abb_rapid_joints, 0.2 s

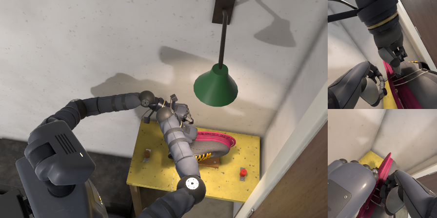R joints 86 -6 -95 72 58 -95 121, 561 103 209, -2 14 -99, 77 -64 -10, 0, tips 17 39 106, 19 50 108, 6 44 69, -10 41 61, -21 40 56. L joints 29 42 -30 100 77 -38 -21, 599 142 211, 33 -45 -83, -63 55 -55, 0, tips 17 -39 106, 19 -50 108, 7 -45 63, -11 -43 56, -22 -42 51. Torso joints 765. Base. Camera 119 -448 1487, 28 47 -83, 87 -50 1
T_ROB_R: MoveAbsJ [86.3,-6.3,-95.1,72.3,58.2,-95.4,120.8], vmax, fine, tool0;
T_ROB_R: g_MoveTo 0.0;
T_ROB_R: Set_thumb [17.3,39.3,106.1];
T_ROB_R: Set_index [19.3,50.3,107.7];
T_ROB_R: Set_middle [6.3,43.9,68.8];
T_ROB_R: Set_ring [-10.0,40.7,61.5];
T_ROB_R: Set_little [-21.1,39.7,55.7];
T_ROB_L: MoveAbsJ [29.2,41.6,-30.2,100.1,76.9,-37.5,-21.5], vmax, fine, tool0;
T_ROB_L: g_MoveTo 0.0;
T_ROB_L: Set_thumb [17.4,-39.2,106.2];
T_ROB_L: Set_index [19.2,-50.5,108.0];
T_ROB_L: Set_middle [6.9,-44.7,62.9];
T_ROB_L: Set_ring [-10.5,-42.5,55.8];
T_ROB_L: Set_little [-21.8,-41.9,50.5];
Set_torso [765.2];
Set_base [0.0,0.0,0.0];

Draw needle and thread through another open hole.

T_ROB_R: MoveAbsJ [86.3,-6.1,-95.0,72.8,58.3,-95.6,120.9], vmax, fine, tool0;
T_ROB_R: Set_thumb [17.6,42.4,104.7];
T_ROB_R: Set_index [20.3,46.8,105.5];
T_ROB_R: Set_middle [6.3,43.9,68.5];
T_ROB_R: Set_ring [-10.5,41.0,60.8];
T_ROB_R: Set_little [-20.6,39.5,55.7];
T_ROB_L: MoveAbsJ [29.2,41.5,-30.2,100.1,76.9,-37.5,-21.5], vmax, fine, tool0;
T_ROB_L: g_MoveTo 0.5;
T_ROB_L: Set_thumb [18.8,-50.1,100.2];
T_ROB_L: Set_index [22.2,-38.5,99.0];
T_ROB_L: Set_middle [6.9,-44.7,62.8];
T_ROB_L: Set_ring [-10.7,-42.7,55.6];
T_ROB_L: Set_little [-21.3,-42.0,50.4];
